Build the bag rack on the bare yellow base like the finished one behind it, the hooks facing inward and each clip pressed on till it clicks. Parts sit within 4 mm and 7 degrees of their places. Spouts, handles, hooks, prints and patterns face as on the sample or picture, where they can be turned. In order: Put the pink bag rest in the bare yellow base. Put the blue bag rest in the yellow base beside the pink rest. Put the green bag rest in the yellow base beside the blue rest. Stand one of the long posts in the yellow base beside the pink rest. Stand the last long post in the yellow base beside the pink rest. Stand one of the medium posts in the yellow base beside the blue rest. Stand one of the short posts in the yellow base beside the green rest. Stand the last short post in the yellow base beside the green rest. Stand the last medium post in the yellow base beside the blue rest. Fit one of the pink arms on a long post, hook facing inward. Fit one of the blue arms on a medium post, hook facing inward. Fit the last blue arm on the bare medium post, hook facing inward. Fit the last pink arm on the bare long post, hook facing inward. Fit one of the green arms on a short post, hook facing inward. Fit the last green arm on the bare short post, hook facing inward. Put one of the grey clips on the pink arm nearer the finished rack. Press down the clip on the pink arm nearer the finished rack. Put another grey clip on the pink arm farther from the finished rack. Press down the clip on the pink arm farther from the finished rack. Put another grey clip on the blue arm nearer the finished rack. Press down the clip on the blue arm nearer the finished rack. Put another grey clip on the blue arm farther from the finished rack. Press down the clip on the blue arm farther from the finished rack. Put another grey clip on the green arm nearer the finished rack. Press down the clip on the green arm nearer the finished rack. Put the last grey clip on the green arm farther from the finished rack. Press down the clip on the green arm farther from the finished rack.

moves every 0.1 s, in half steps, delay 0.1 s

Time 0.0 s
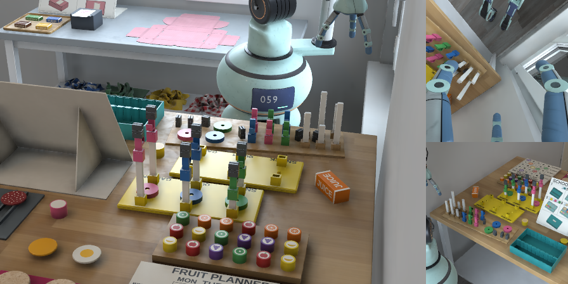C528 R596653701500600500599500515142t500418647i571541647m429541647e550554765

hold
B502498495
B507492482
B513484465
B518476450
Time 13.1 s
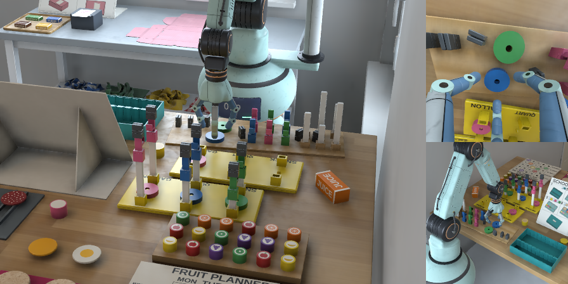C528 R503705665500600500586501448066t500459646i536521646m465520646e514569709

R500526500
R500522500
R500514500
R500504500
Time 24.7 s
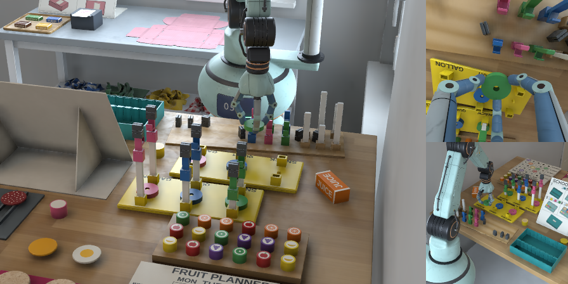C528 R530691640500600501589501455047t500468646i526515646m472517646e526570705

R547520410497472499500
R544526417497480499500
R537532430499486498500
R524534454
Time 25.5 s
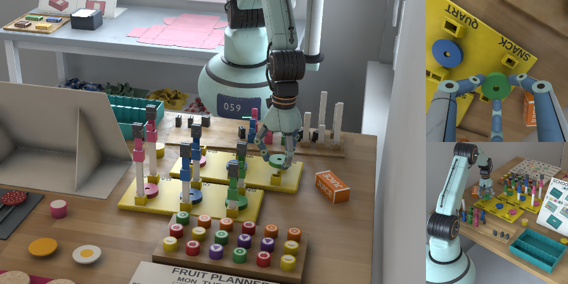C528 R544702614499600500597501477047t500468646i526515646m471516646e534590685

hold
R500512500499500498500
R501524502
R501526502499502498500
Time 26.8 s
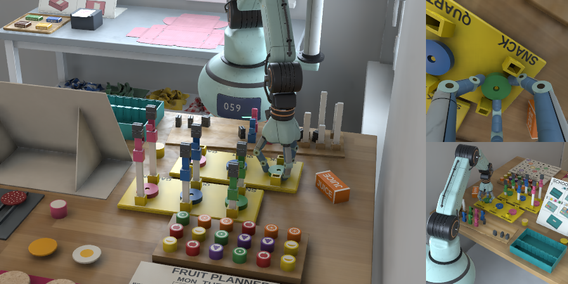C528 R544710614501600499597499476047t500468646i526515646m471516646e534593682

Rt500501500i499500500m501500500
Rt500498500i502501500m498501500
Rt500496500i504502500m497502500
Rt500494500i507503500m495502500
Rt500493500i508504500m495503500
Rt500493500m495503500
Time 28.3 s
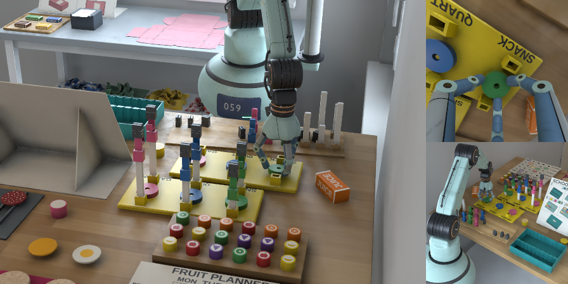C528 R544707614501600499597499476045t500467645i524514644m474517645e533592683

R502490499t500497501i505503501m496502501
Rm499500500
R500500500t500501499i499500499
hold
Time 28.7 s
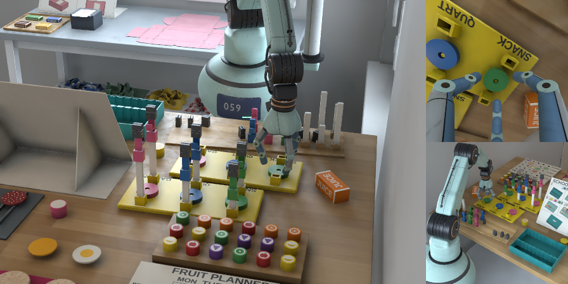C528 R544704614501600499597499476063t500461647i534520647m466520647e533590684

hold
R506488506t500512500i490494500m511494500
R518472515500498500500t500511500
R534458531t500511500i490494500m511494499
R547448543500496500500t500501500i498499500m503498499
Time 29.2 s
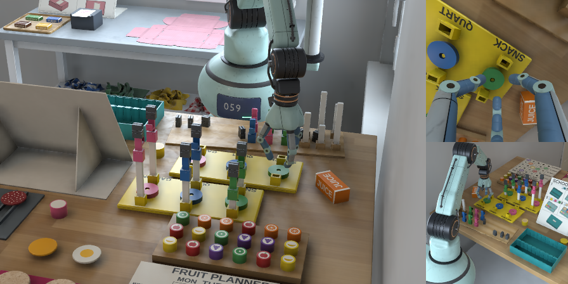C528 R547700616501600499597499477044t500471646i526515647m474515647e534588686

R556442553t500505499i494496498m507496498
R559442556503496501500t500502500i498499500m501499500
R562442557503496501500t500504499i495497498m505497498
R561444555500496500500t500502501i498499501m501499501
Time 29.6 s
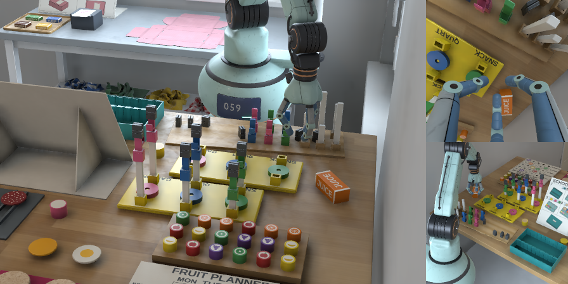C528 R559687628500600499598500480034t500475646i522513646m479512646e538578697

R562442557502496499500t500502499i497498499m504498499
R562440559502496499500t500501501i500500501m500500501
R562444557502496499500t500503499i496498499m504498499
R564450556502496499500t500498501i502501501m499501501
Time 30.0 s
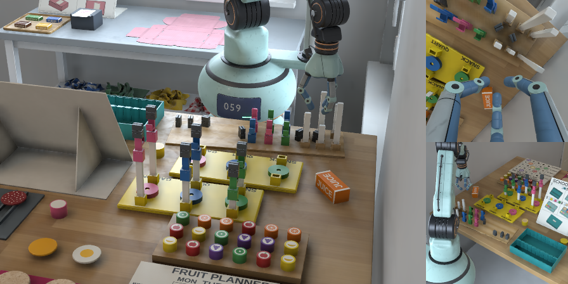C528 R573675641500600499599500483029t500477646i520511646m481511646e541569708

R564470556t500503499i496497499m505497499
R555494551502498499500t500499501i501501501m498501501
R534516531
R515528512
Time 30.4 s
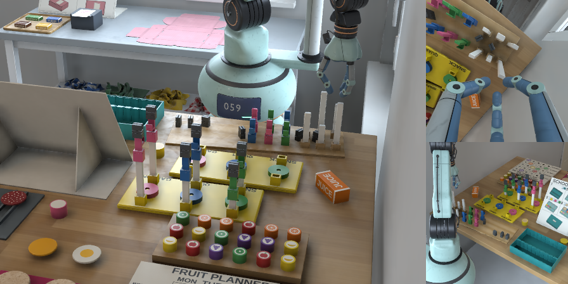C528 R585670652500600500599500485026t500478646i518510646m483510646e543565716

R503520503
R500506500500500500500i501500500
R500500500
hold
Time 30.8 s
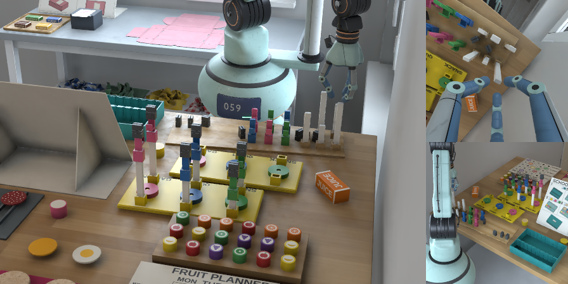C528 R586673653500600500599500485029t500477647i519511646m481511646e545566715

R500502500
R499512498500498500500
R499524498
R500530500500496500500
R500530500
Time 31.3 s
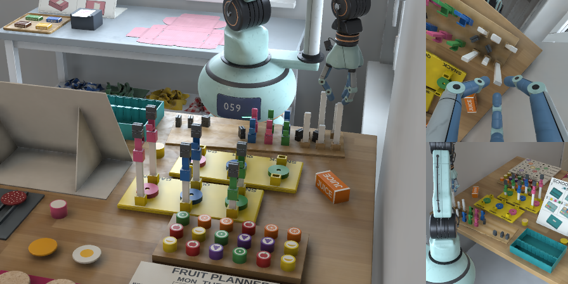C528 R586676653500600500599500486030t500477647i520511646m481511646e545567714

R500528500
R500522500
R500512500
R500504500
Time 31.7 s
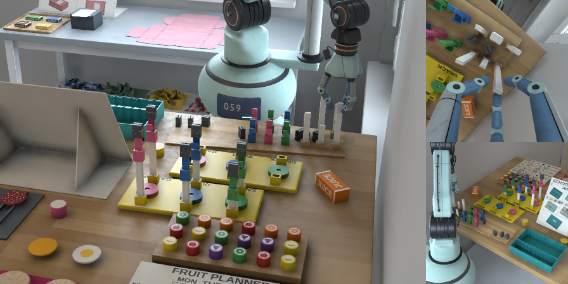C528 R586682653500600500599500487030t500477647i520511646m481511646e547569712

hold
hold
Rt500506500i495497500m505497500
Rt500512500i490494500m510494500
Rt500508500i494497500m505497500
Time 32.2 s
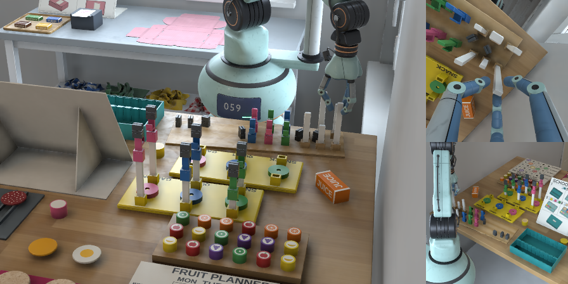C528 R586683653500600500599500487025t500479647i518510647m482510647e547569711

Rt500505498i494497498m506497498
Rt500503500i496498500m503498500
Rt500505498i495497498m505497498
Rt500509497i490494495m510494495
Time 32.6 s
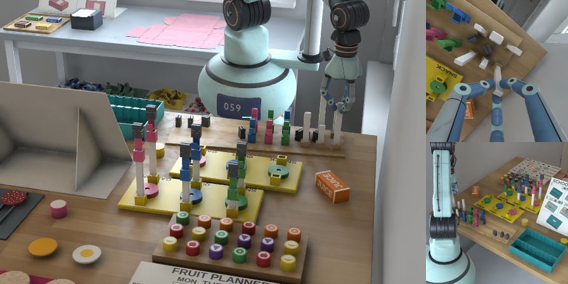C528 R586682653500600500599500487010t500487647i512507647m488507647e547569711

Rt500512494i486492491m515492491
Ri486492491
Rt500509495
hold
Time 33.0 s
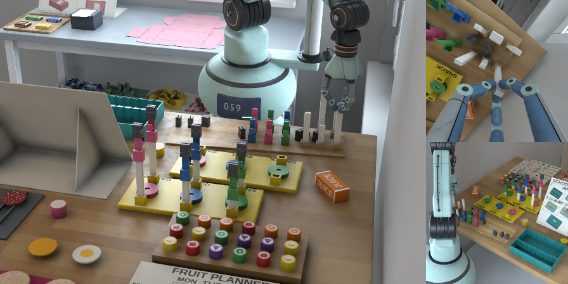C528 R586683653500600500599500487007t500490646i511506646m490506646e547569711

hold
R500482500i487493492
R500462500
R496440499
R485426494
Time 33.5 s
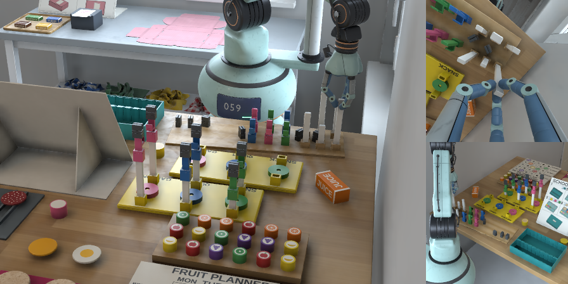C528 R586677653500600500599500487007t500490646i511506645m490506646e545566714

R461424486
R435432476500502500500
R412458467
R404484461500504500500
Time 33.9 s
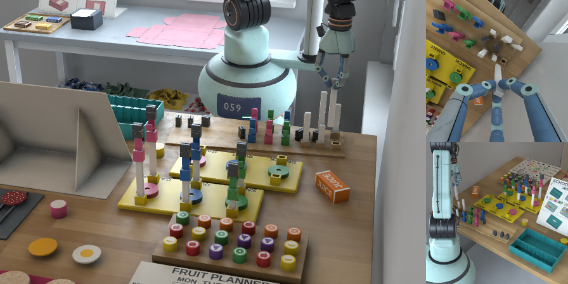C528 R578663650500600500599500486007t500490646i511506645m490506646e540563719

R400498460
R397504459501504502500
R398508461i486494492
R398508461498504501500
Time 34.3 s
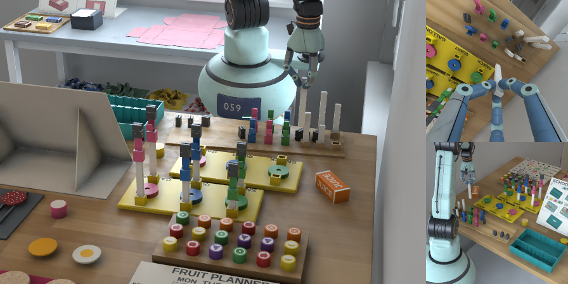C528 R556661641500600500599500484007t500490646i511506645m490506646e533563717

R395506460498504501500
R395506460
R398506461501502502500
R398508461501504502500
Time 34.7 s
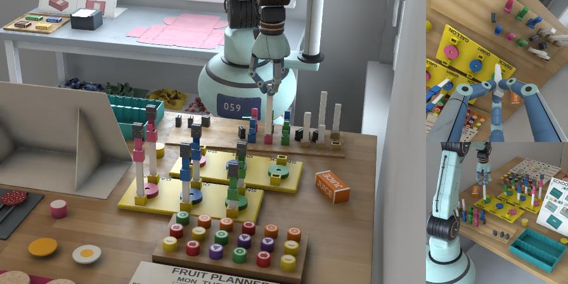C528 R531663631501600500598499482007t500490645i510506645m489506646e525567710

R400508460499504503500
R398506461499504503500m515494491
R398506461
R398510461498502501500
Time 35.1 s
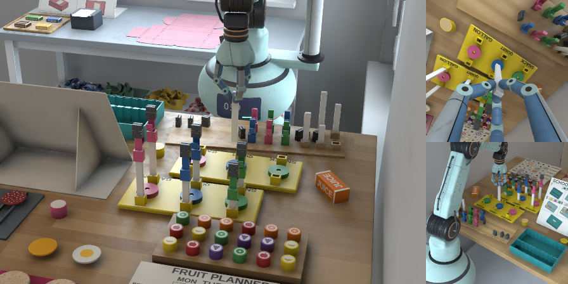C528 R512664624500600500598500479007t500490645i510506645m490506646e520571705

R405518463498502501500
R415526468
R444530479
R473528488
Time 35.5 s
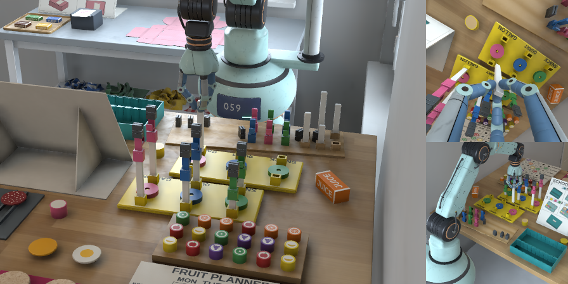C528 R491668616501600500598499478007t500490645i510506645m490506646e511579696

R490518495
hold
hold
hold
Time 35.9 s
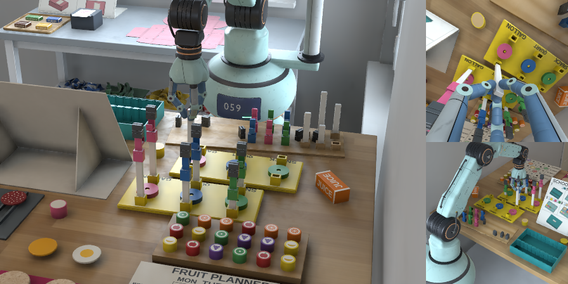C528 R487672614500600500598500478007t500490645i510506645m490506646e509581694

hold
R500510500
R499518503i486495492
R499518503
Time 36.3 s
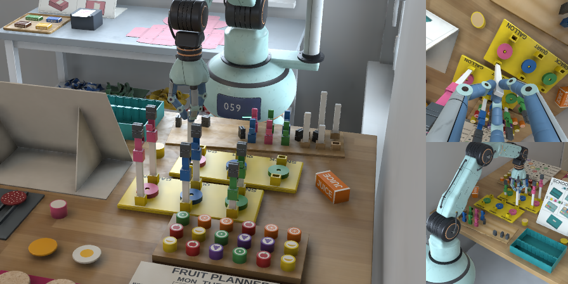C528 R487673614500600499598500478007t500490645i510506645m490506646e509581694

R500514500
R500510500
R500508500
hold
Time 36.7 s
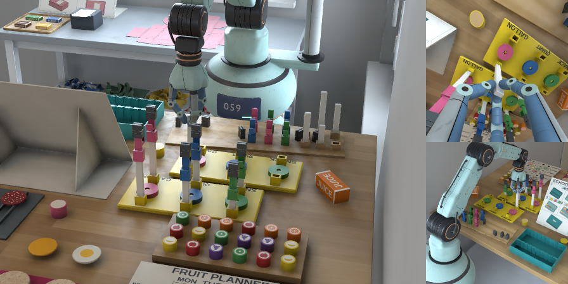C528 R487676614500600499598500478007t500490645i510506645m490506645e509582693

hold
R500502500
hold
R500504500
R500512500
R500520500
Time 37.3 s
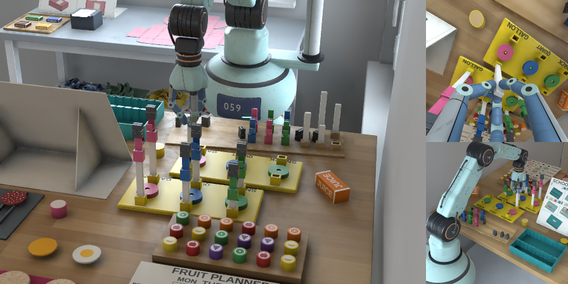C528 R487677615500600499598500478006t500490645i510506645m490506645e509582693

R500524500
R500528500m514495493
R500528500
R500524500
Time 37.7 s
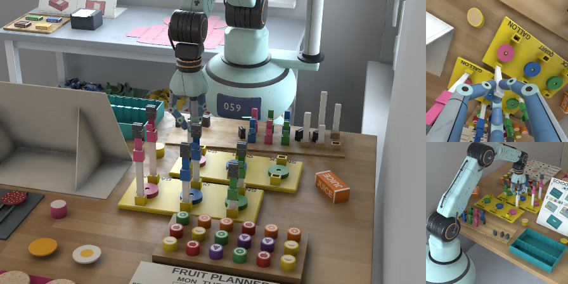C528 R487680615500600499598500478006t500490645i510506645m490506645e508583692

R500518500
hold
hold
R500506500t500504498i493498497m508497496
R500500500t500499500i499500500m501500500
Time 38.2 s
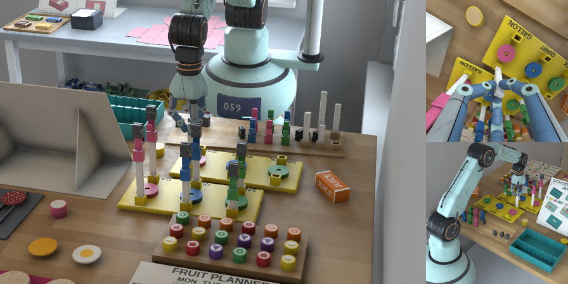C528 R487682615500600499598500478006t500491645i510506645m490506645e508584692

Rt500498500i502501500m498501500
Rt500496500i503502500m497502500
Rt500490500i508504500m492504500
Rt500489501i509505500m491505500
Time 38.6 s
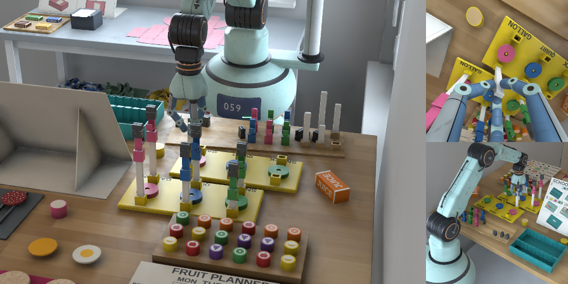C528 R487682615500600500598500478012t500487645i513508645m487508646e508584692

Ri506503501m494504501
R500496500t500496501m497502501
R500484500
R500468500
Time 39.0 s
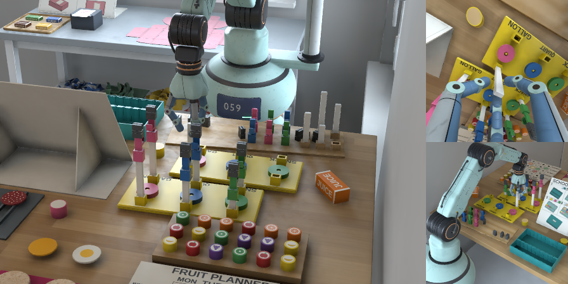C528 R487681615500600500598500478030t500478646i520512646m480512646e508584692

R501454502
R506444504
R527442516
R551444531
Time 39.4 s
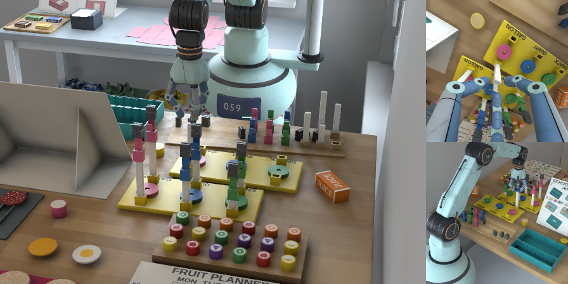C528 R488671615500600499598500478030t500477646i520511646m480512647e509581695

R570462544500498500500
R583480550
R585496551501496497500
R586502553501496497500
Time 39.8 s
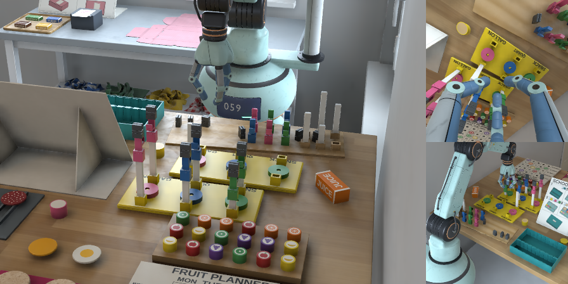C528 R504664625500600499598500479030t500477646i520511646m480512647e516571705

R586504555502496499500
R586504553
R586504553502496499500
R585504551
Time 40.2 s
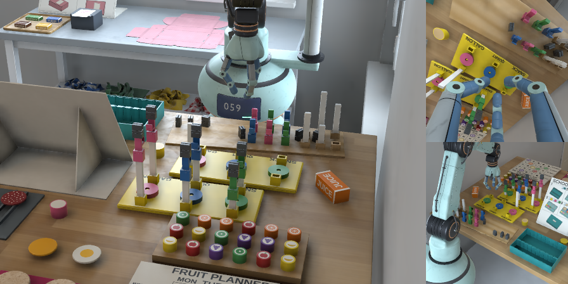C528 R523665637500600499598500482030t500477646i520511646m480512647e523564715

R586504553502496499500
R586504553
R586504553499496498500
R586504553499496498500
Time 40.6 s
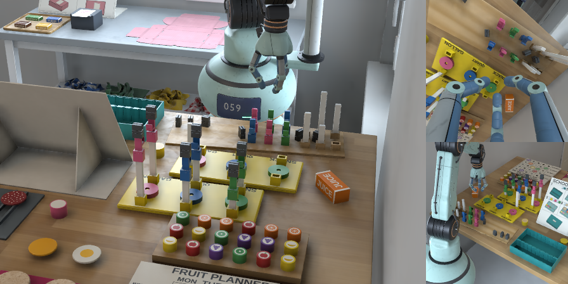C528 R542665649499600500599501484030t500477646i520511646m480512647e528560723

R586504553502496499500
R586504553
R585506551501498497500
R586510553501498497500
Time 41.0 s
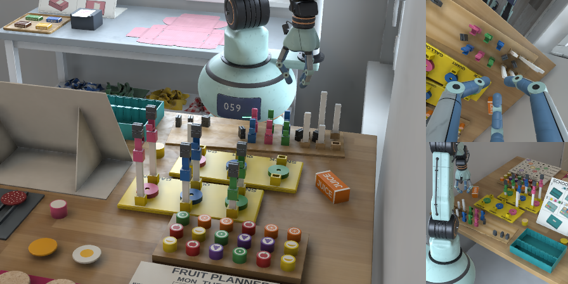C528 R560666660499600499599501487030t500477646i520511646m480512647e531558728

R578516549
R567524541502498499500
R544528525
R521528512
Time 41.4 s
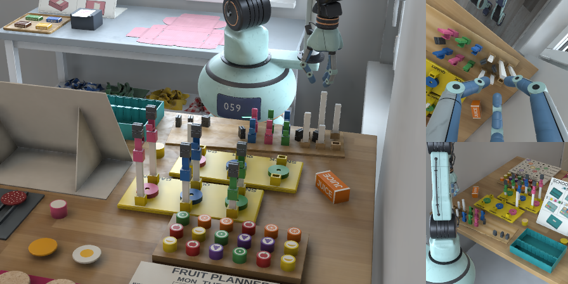C528 R576670670499600500599501489030t500477646i520511646m480512647e535558730

R508516504
hold
R500500500
hold
R500502500
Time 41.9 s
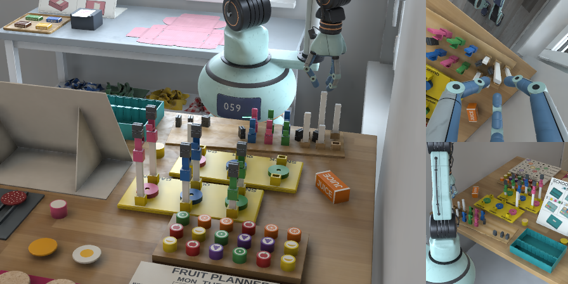C528 R578673671500600500599500488030t500477646i520511646m480512647e537559728

R500512500
R500522500
R500530500500502500500
R498532501
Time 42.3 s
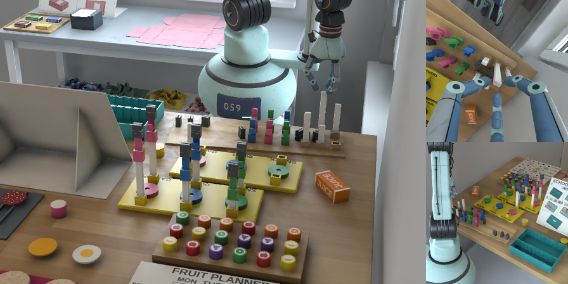C528 R578677671500600500599500488030t500477646i520511646m480512647e538560727

R498528501
R500522500
R500512500
hold
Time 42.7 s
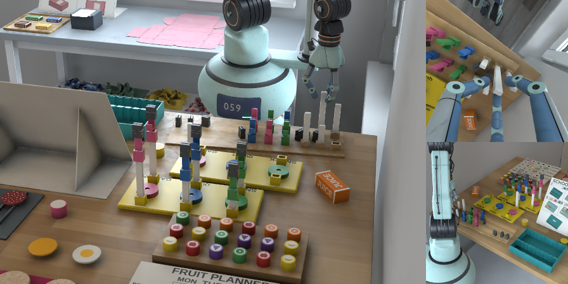C528 R578682671500600500599500488030t500477646i520511646m480512647e540561724

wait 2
Rt500511500i490494500m510494500
hold
Rt500506500i495497500m505497500
Rt500504498i494497497m506496497
